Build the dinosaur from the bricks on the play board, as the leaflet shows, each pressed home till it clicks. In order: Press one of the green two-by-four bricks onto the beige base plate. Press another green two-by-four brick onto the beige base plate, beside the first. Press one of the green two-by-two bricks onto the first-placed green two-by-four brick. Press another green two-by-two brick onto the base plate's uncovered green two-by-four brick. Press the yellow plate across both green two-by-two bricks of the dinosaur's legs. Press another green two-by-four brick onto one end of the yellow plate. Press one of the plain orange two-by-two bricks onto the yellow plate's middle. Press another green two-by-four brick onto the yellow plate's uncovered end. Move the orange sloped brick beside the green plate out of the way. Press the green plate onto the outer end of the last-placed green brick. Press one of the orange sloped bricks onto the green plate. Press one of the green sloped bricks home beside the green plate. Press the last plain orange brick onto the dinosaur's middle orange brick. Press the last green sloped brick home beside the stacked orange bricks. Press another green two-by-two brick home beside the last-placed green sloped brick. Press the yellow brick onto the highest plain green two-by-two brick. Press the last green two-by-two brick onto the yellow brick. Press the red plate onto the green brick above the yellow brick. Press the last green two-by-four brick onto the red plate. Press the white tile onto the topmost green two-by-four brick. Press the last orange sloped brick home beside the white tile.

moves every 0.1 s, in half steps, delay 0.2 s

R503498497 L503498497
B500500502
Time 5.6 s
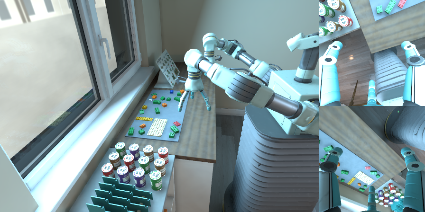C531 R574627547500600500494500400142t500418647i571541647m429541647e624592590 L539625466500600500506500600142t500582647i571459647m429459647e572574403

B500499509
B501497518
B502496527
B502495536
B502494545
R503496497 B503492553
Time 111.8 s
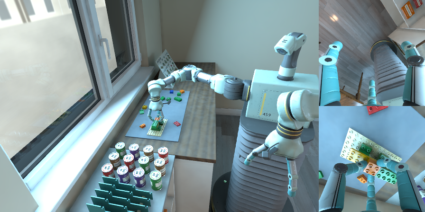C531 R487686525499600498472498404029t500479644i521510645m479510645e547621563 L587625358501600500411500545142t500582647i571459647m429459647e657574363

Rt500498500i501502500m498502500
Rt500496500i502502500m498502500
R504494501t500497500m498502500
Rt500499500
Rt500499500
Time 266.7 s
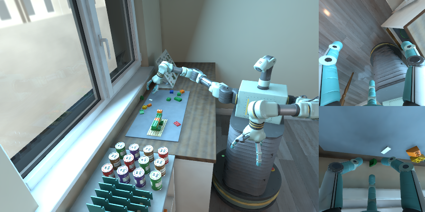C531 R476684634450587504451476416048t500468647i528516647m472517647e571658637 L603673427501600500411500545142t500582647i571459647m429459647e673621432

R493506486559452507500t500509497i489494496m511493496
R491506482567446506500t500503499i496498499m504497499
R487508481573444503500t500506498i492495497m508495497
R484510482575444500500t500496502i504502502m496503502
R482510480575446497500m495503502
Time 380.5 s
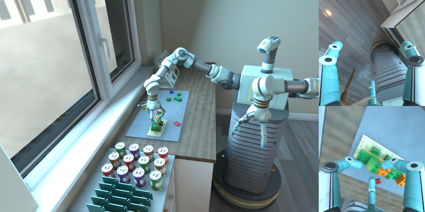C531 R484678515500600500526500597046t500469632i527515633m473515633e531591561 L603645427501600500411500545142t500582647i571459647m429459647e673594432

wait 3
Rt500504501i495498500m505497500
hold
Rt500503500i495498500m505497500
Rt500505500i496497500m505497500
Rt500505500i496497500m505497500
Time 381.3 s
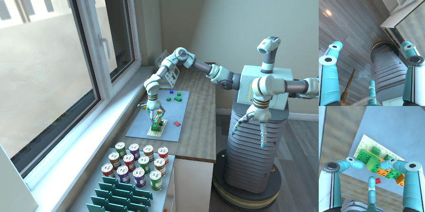C531 R484678515500600500526500597039t500472633i524514633m476513633e531591561 L603645427501600500411500545142t500582647i571459647m429459647e673594432

Ri496497500m505497500
Rt500504500i495498500m505497500
Ri495498500m505497500
Rt500504500i495498500m505497500
Rt500504500i496497500m505497500
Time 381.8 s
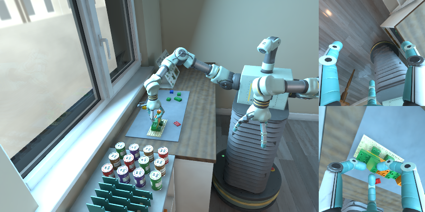C531 R484678515500600500526500597025t500478633i518510633m484509633e531591561 L603645427501600500411500545142t500582647i571459647m429459647e673594432

Rt500505500i496497500m505497500
Rt500505500i496497500m505497500
Rt500505500i495497500m505497500
Rt500505499i495497499m505497499
Rt500505499i495497499m504498499
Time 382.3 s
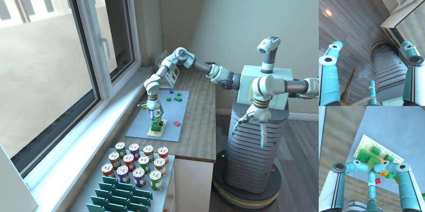C531 R484678515500600500526500597010t500485633i511506633m491505633e531591561 L603645427501600500411500545142t500582647i571459647m429459647e673594432

Rt500505500i495498500
R503496503t500505500i496498500
Rt500505500
R505496504t500502498i496498497m504498497
R505496504t500503497i494497496m506497496
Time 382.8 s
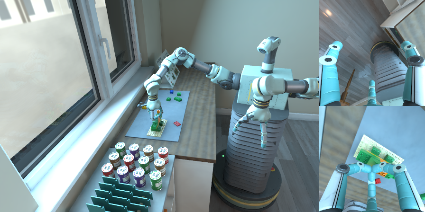C531 R484678515500600500526500597000t500491633i507504634m494503634e531591561 L603645427501600500411500545142t500582647i571459647m429459647e673594432

R503496505
R503496505
R503496505
R505496504
R505496504
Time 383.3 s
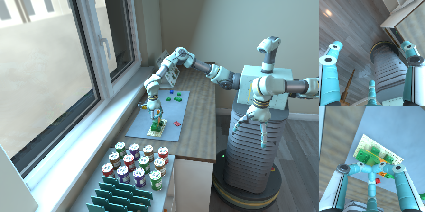C531 R485677516500600500526500597000t500492633i506503634m494503634e532590562 L603645427501600500411500545142t500582647i571459647m429459647e673594432

R505496504i495497496m505497497
R505496504
R505496504m504497497
R505498504i496497496
R503502503
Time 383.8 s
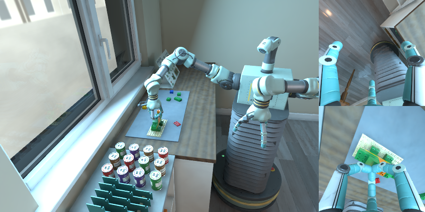C531 R485677516500600500526500597000t500492633i506503634m494503634e532590562 L603645427501600500411500545142t500582647i571459647m429459647e673594432

R503508503
R504512501
R504516501
R503516500t500502498
R504518501m503498497
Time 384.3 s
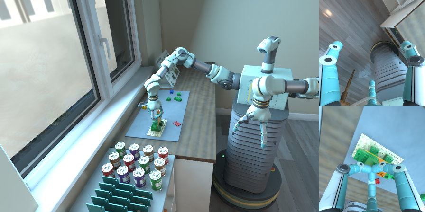C531 R485679516500600500526500597000t500492633i507503634m494503633e531591563 L603645427501600500411500545142t500582647i571459647m429459647e673594432

hold
Ri496497498
hold
R503510503
hold
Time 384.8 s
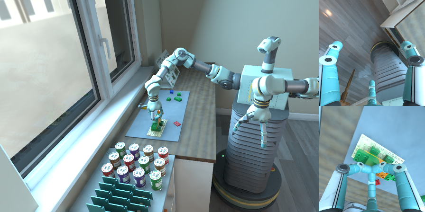C531 R485680516499600500526501597000t500492632i507503632m494503632e531592562 L603645427501600500411500545142t500582647i571459647m429459647e673594432

Ri497497498
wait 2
R503504503t500501500m503498499
R503496503
R503488503
R503478503
R504468501m502498498
R504462501i497498498
R504460501
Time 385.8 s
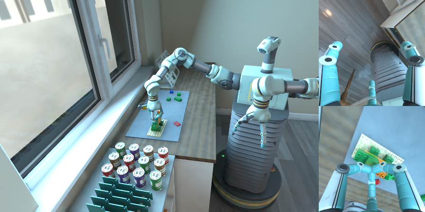C531 R485679516500600500526500597000t500492632i507503633m494503633e531591562 L602645427501600500411500545142t500582647i571459647m429459647e673594432

R504462501
hold
R502482501
hold
hold
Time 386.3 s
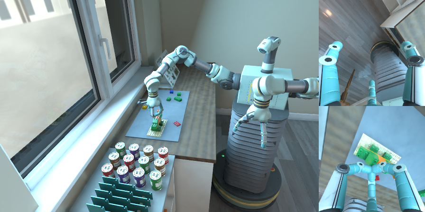C531 R485673516500600500526500597000t500492632i507503633m494503633e533588563 L603645427501600500411500545142t500582647i571459647m429459647e673594432

hold
R504496501
Rm502498498
Rt500493506i505502505m494503506
Rt500472516i527515516m475514516
Rt500444517i547527518m450529517
Rt500444510i551530509m444532508
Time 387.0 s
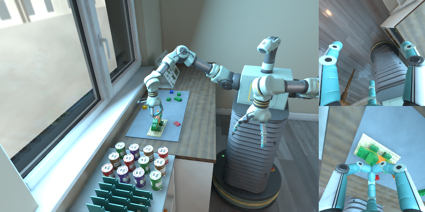C531 R485672516500600500526500597007t500487636i510504636m491505636e533588563 L603645427501600500411500545142t500582647i571459647m429459647e673594432

Rt500460499i540524498m462522499
Rt500478495i523514494m479513494
Rt500489496
Rt500495498i503502498m496503498
Ri501501499
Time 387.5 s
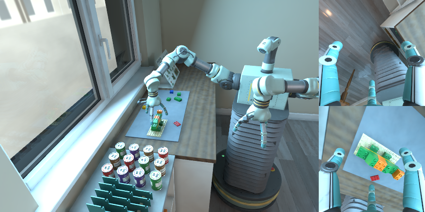C531 R485672516500600500526500597142t500420648i570539648m431539648e533588563 L603645427501600500411500545142t500582647i571459647m429459647e673594432

Re499500489
Ri499501500e502494481
Rt500501500i499500500e506486471
Rt500503500i497499500m503499500e508482468
R507486511t500511500i491494500m510495500
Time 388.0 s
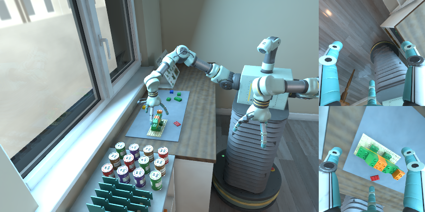C531 R485672516500600500526500597142t500417647i571541647m429541647e533588562 L603645427501600500411500545142t500582647i571459647m429459647e673594432

R512474523t500512500i490494500m510494500
R524458550t500510500i491495500m509495500
R535446580t500507500i491495500m509495500
R548452609t500505500i491495500m509495500
R556466628500498500500t500505500i491495500m509495500
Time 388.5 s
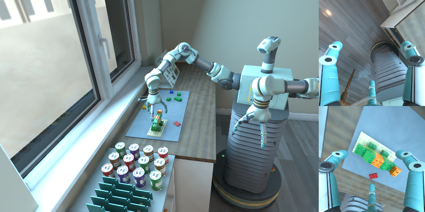C531 R486670519500600500526500597123t500431647i560535647m440535647e536583562 L603645427501600500411500545142t500582647i571459647m429459647e673594432

R561482637t500506500i491495500m509495500
R563492642t500507500i491495500m509494500
R561498643501498498500t500508500i490494500m509494500
R563500644t500508500i490494500m510494500
R563512644501498498500t500508500i490494500m510494500
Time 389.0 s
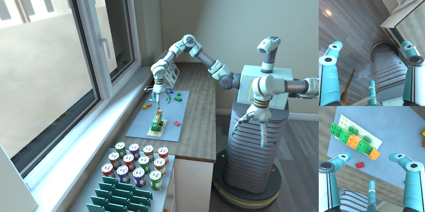C531 R496664544499600499525501597093t500441647i545526647m455526647e547576582 L603645427501600500411500545142t500582647i571459647m429459647e673594432

R563528644t500508500i490494500m511494500
R563560644t500509500i494497500m506497500
R563588644501498498500t500512500i495497500m505497500
R564594643t500512500i496498500m504498500
R564582643t500502499i496498499m504498499
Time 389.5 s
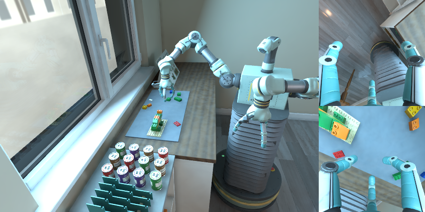C531 R507669571499600499524501597063t500455647i532518647m468519647e560575601 L603645427501600500411500545142t500582647i571459647m429459647e673594432

R564546643500498500500t500505498i490494497m510494497
R564512643t500502499i498499499m502499499
R559492631502498501500t500508499i494496498m506496498
R551488614t500512498i490494496m511494496
R545494596501498498500t500498501i504502501m496502501e538480500
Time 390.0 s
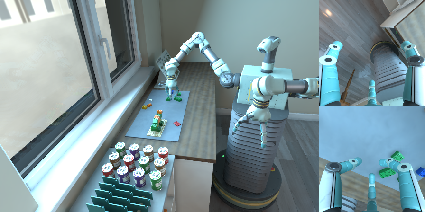C531 R518681598500600499523501597045t500465646i524514645m475514645e571580615 L603645427501600500411500545142t500582647i571459647m429459647e673594432

R540498584500498497500t500497502e498450449
R535496580500498500500e470434416
R530494577e465444420
R527492574e476466447
R529494578e487486474
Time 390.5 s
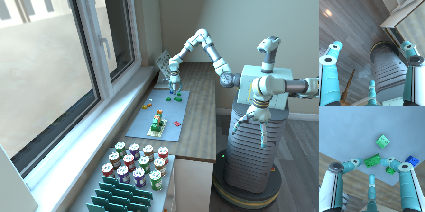C531 R526680615501600499521501598048t500467647i527516646m473516646e578575614 L603645427501600500411500545142t500582647i571459647m429459647e672594432

R536496592e497500497
R543506599e503512515
R539530588
R532552568501498498500
R520558542
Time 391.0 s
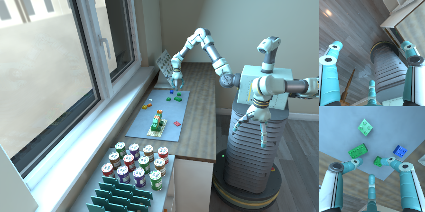C531 R531680631500600499522501598049t500467647i528516646m472516646e576571609 L603645427501600500411500545142t500582647i571459647m429459647e673594432

R511550522
hold
R503514503502500501500
hold
hold
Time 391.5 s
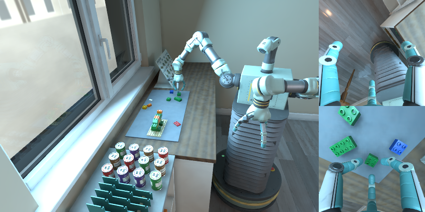C531 R534690638500600499521501598049t500467647i528516646m472516646e574577614 L603645427501600500411500545142t500582647i571459647m429459647e673594432

hold
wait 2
R504510498
R505522494
R505534494
R504538495
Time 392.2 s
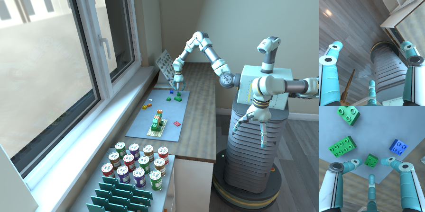C531 R534690638500600500521500598049t500467647i528516646m472516646e574578614 L603645427501600500411500545142t500582647i571459647m429459647e673594432

R503534500
R503526500
hold
hold
hold
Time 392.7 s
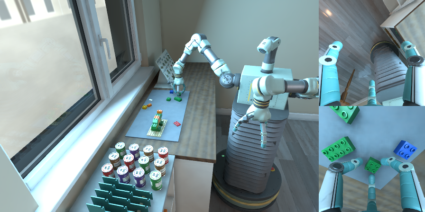C531 R534697637500600500521500598049t500467647i528516646m472516646e571581616 L603645427501600500411500545142t500582647i571459647m429459647e673594432

Rt500505499i497499500m503498500
R502498501t500512499i490495500m510495500
Rt500511500i490495500m510495500
Rt500505499i493496498m507496498
Rt500511494i484490491m517491491
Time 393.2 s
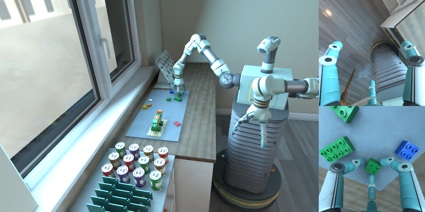C531 R535698637500600500521500598040t500473646i525515646m475514646e571582616 L603645427501600500411500545142t500582647i571459647m429459647e673594432

Rt500515492i478487487m523488487
Rt500518490i474487484m526487484
Rt500519490i472487483m527486483
Rm528486483
hold
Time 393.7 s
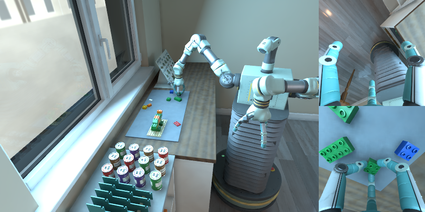C531 R534698637500600500521500598028t500480644i521510645m479511645e571582616 L603645427501600500411500545142t500582647i571459647m429459647e673594432

hold
R499482492
R494460479i472487483
R481424448
R467400414500502500500
R452412378
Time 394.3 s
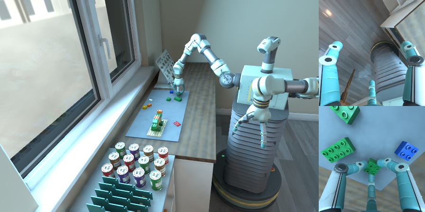C531 R534696637500600500521500598028t500481644i521511645m479510645e571581616 L603645427501600500411500545142t500582647i571459647m429459647e673594432

R444444354500502500500e455446396
R439490341500502500500e429474398
R437522337e413494398
R436540334499504502500
R436538334t500514493i471488483m529489483
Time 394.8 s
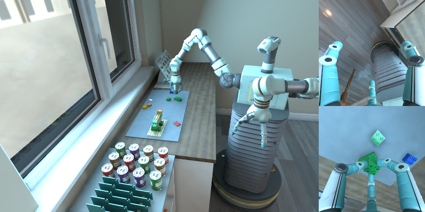C531 R525683615500600501522499598028t500481644i521511645m479510645e567569599 L603645427501600500411500545142t500582647i571459647m429459647e673594432

R438506333499504502500
R438464336i471488482
R442422344m530489482
R445394352499502502500e515462412
R447390353e518470440
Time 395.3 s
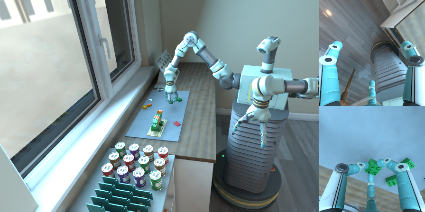C531 R513687584500600501524499597025t500483643i520510645m479509645e553570579 L602645427501600500411500545142t500582647i571459647m429459647e673594432

R442402349500502500500e505486450
R439428344500504500500t500513493i470489482m530490482e481508456
R435456339e457530457
R436478334e438548462
R436490334e427564463
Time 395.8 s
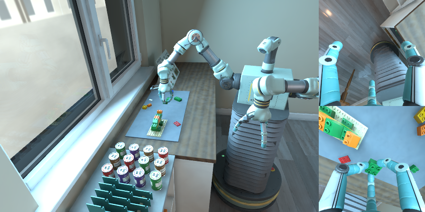C531 R502670556499600502525499597025t500484643i520510645m479509645e555564566 L603645427501600500411500545142t500582647i571459647m429459647e673594432

R438494336499504502500e419576460
R438494338i469489481m531490481e419586447
R444500354e429582432
R452512378499504502500
R467526414t500512494m532491481
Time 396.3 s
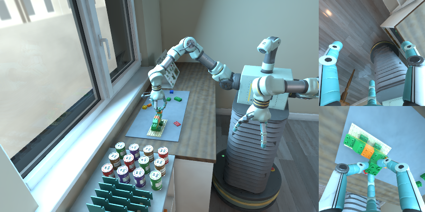C531 R490667525500600502527498596025t500484643i520510645m479509645e543575558 L603645427501600500411500545142t500582647i571459647m429459647e673594432

R481536448
R493534477
R499522492
hold
Rt500511495i468489480
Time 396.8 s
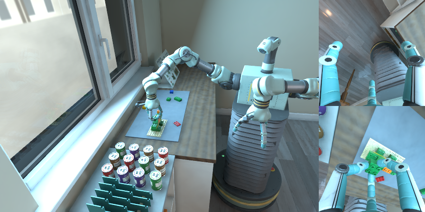C531 R483672508499600502528498596025t500484643i520510645m480510645e535585547 L603645427501600500411500545142t500582647i571459647m429459647e673594432

hold
Rm533491480
hold
Rt500510495
hold
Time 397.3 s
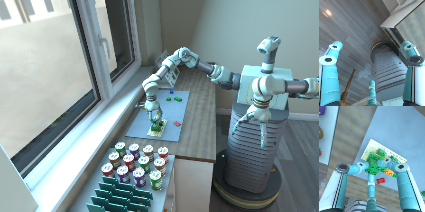C531 R483674507499600502528499596025t500484643i520510645m480510645e534586547 L603645427501600500411500545142t500582647i571459647m429459647e673594432

hold
R500498497506498499500
R498500493511498496500
R498508493
R501516496t500509495i467490480
R503522500m533492480
R503524503
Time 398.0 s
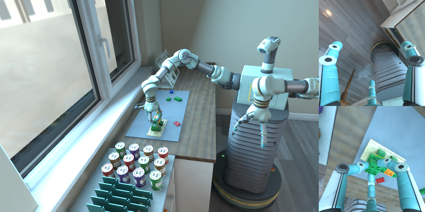C531 R482674507500600505528495596025t500484643i521510645m480510645e534587543 L603645427501600500411500545142t500582647i571459647m429459647e673594432

R505520504t500509496i468490480
R505516504
R505512504
R503510503
R503510503t500508496
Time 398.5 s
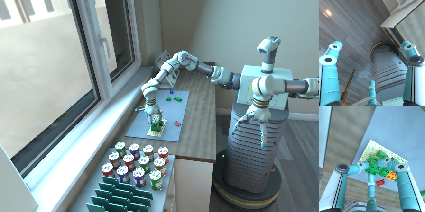C531 R482679507501600507527493596025t500483643i521510645m480510645e533589542 L603645427501600500411500545142t500582647i571459647m429459647e673594432

R503512503i467491480
R503514503m532493481
R502518501i468491481
hold
Rt500507497
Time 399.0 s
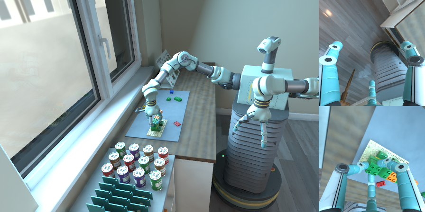C531 R482680507500600506527494596025t500484643i520510645m480510645e532590542 L603645427500600500411500545142t500582647i571459647m429459647e673594432

R503510503i468491481m533494482
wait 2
R503506503t500505498i477490487m525491487
R503502503t500501500i491497497m509498497
R503498503t500499500i500500501m499500500
R503498503
Rt500498500i501501500m499501500
Rt500497500i501502499m499502500
Rt500496500i503502499m498503500
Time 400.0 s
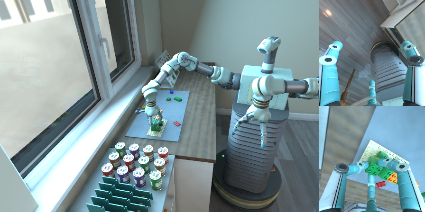C531 R482681507501600507527493596029t500483643i522511646m478511645e532591542 L603645427501600500411500545142t500582647i571459647m429459647e673594432

Ri503502500
Rt500497500i501501500
R503492500t500494502i501501501m499501501
R502478501t500493502i501502501m499501501
R502460507500498500500t500494502i501502501m499501501
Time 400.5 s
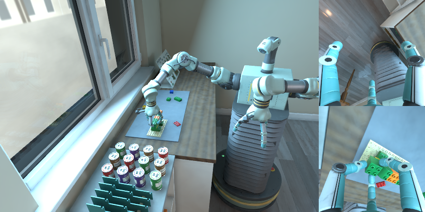C531 R482681507501600507527493596036t500478643i525513645m475513645e532591542 L603645427501600500411500545142t500582647i571459647m429459647e673594432

R497436526500488500500i501501501m499501501
R491424555499474502500t500496501i503502501m497502501
R481434596499454502500
R473456631499438502500
R467478657499426502500t500499500
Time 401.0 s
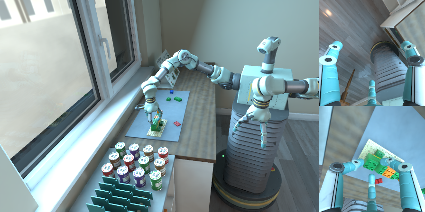C531 R481674509500600506523494597045t500470646i527515646m473515646e534587545 L603645427501600500411500545142t500582647i571459647m429459647e673594432

R464490670500418500500
R463496674502416501500
R463498674502414501500
R463498674503414503500
R463498674503412503500
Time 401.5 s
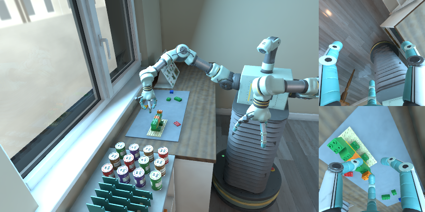C531 R474669537497600504478495598049t500468646i529516647m472516647e535587568 L603645427501600500411500545142t500582647i571459647m429459647e673594432

R462500676505412504500
R463506674505414504500
R465526666505420504500
R469552648505428504500
R477584613506444502500
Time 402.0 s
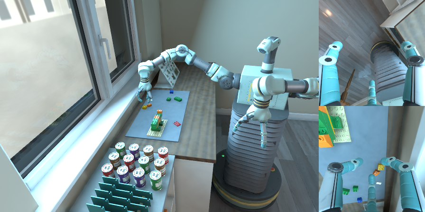C531 R466669569493600503430493571049t500468646i529516647m472516647e537594588 L603645427501600500411500545142t500582647i571459647m429459647e673594432

R488604575506462502500
R496598540504478501500
R500578518
R502546507
hold
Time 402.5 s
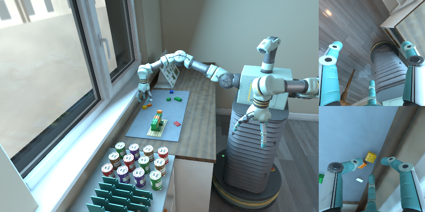C531 R461684590491600502410491543049t500468646i529516647m472516647e535606597 L603645427501600500411500545142t500582647i571459647m429459647e673594432

hold
hold
R503498500
hold
hold
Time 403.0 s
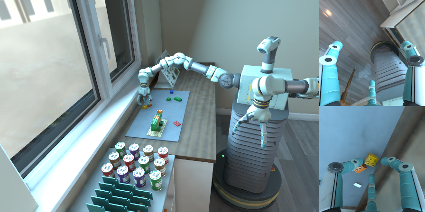C531 R461690591491600502409490541049t500468646i529516647m472516647e534610597 L603645427501600500411500545142t500582647i571459647m429459647e673594432

R503508500
R504522498
R504534498
R504538498
R504534501
R504526501
hold
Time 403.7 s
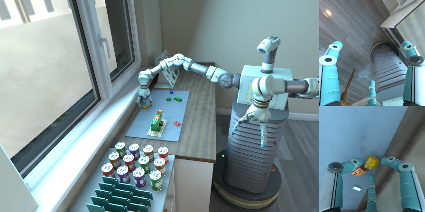C531 R461694590491600502409490541049t500468646i529516647m472516647e533612597 L603645427501600500411500545142t500582647i571459647m429459647e673594432

hold
hold
Rt500503500i496498500m504498500
Rt500511500i490494500m510494500
Ri490494500m510495500
